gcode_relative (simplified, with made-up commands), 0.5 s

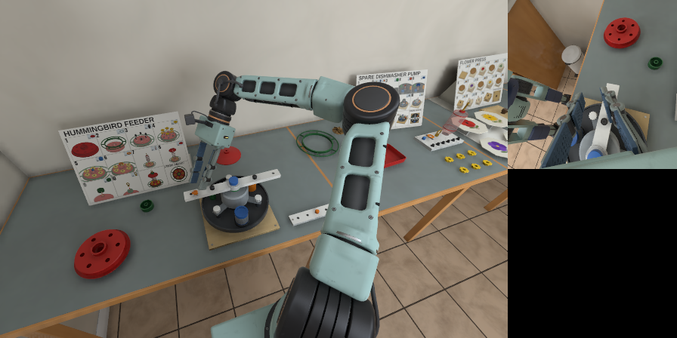R 466 130 239, -35 49 -80, 87 49 -9, 34. Base. Camera -3 110 727, 67 -22 -71, -31 -95 0

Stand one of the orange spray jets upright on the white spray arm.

G91 G1 X5.2 Y-5.2 Z-3.4 A5.7 B-0.2 C-22.1 S30.7
